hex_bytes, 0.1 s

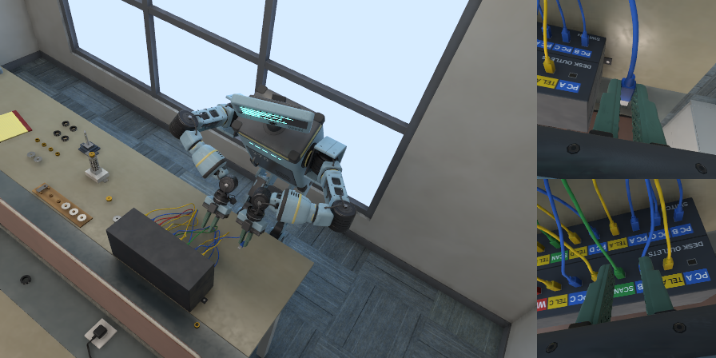R -87 1389 1005, -36 78 -52, 83 1 -56, 27. L 66 1330 902, -24 91 -35, 83 0 -56, 13. Base. Camera 1568, 9 72 68, 99 -12 0

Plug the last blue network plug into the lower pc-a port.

8216E77B37E07FB7D7C1B80D713833800800800FFF800800800
